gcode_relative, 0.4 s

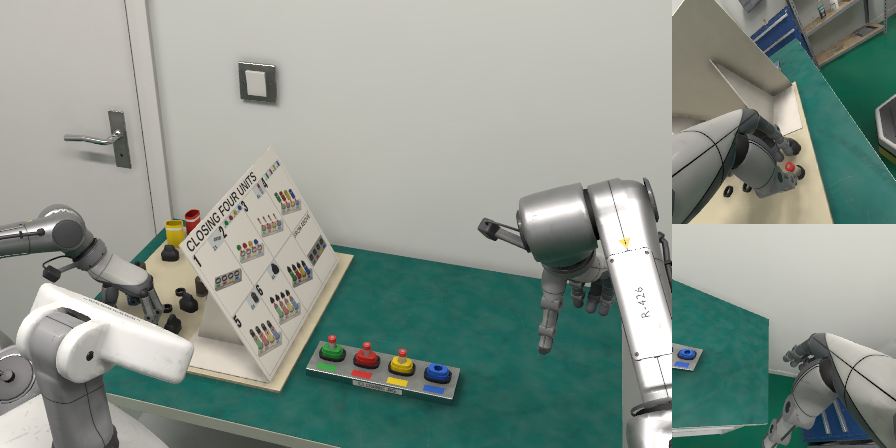R 623 -249 318, 0 0 -100, 100 0 0, 104, tips 9 -10 133, 25 112 135, 7 113 135, -11 113 131. L 398 477 57, 0 0 -100, -66 75 0, 24, tips 15 -30 135, 26 -70 135, 7 -71 135, -11 -44 71. Base. Camera -204 -595 959, 64 59 -50, 68 -73 0

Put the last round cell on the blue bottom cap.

T2 G91 G1 X0.2 Y0.8 Z-9.2 A0.0 B0.0 C0.0 S24.6
